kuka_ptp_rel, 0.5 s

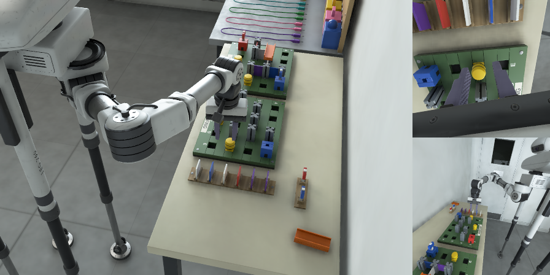R joints 54 106 -88 128 -77 81 -24, 609 70 921, 1 -1 -100, -99 -12 -1, 36. Torso joints 608. Base. Camera 760 -872 1807, -16 71 -69, 98 22 0

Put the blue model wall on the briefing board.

PTP_REL {A1 14.05, A2 -1.29, A3 -1.17, A4 5.70, A5 -2.69, A6 -1.16, A7 -1.69}
GRIP(20.1)
